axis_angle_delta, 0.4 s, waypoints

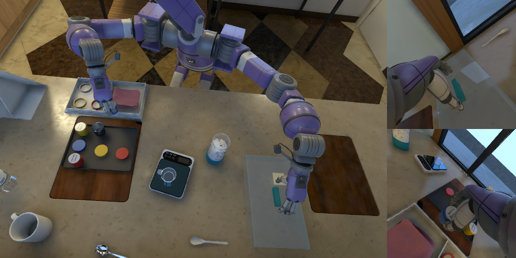R 525 -197 956, 1 0 -100, 85 52 1, 40, tips 15 18 124, 24 74 125, 7 74 125, -10 41 58. L 662 526 950, 0 0 -100, -97 -26 0, 88, tips 15 5 124, 24 -98 126, 7 -98 125, -10 -40 66. Base. Camera 944 216 1697, -50 -7 -86, -29 95 9

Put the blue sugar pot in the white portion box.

right position: -6.8 -8.4 0.0; rotation: -0.07 0.18 -0.98 3.8; gripper: 2.6; thumb: 0.1 1.8 -0.4; index: -0.1 -0.9 -0.1; middle: -0.1 -0.8 -0.3; ring: 0.0 0.1 -0.2
left position: 0.0 0.1 0.1; gripper: 8.8; thumb: 0.0 0.0 0.0; index: -0.1 0.0 -0.1; ring: 0.0 0.0 0.0
base: 0.0 0.0 0.0
